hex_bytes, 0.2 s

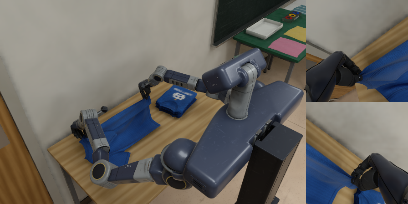R -75 1050 1286, 0 100 0, -71 0 71, 1, tips 15 35 125, 22 50 125, 6 51 126, -12 47 122, -28 49 110. L -374 1050 988, 0 100 -1, 71 -1 -71, 0, tips 15 -38 126, 19 -53 126, 4 -52 126, -12 -47 122, -28 -49 110. Base. Camera 1244, -2 65 76, 100 3 0

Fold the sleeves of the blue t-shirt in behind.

807811808800800800FFF8008008008008008008008008008008008008008008008047FA80A800800800FFF800800800800800800800800800800800800800800800800800800
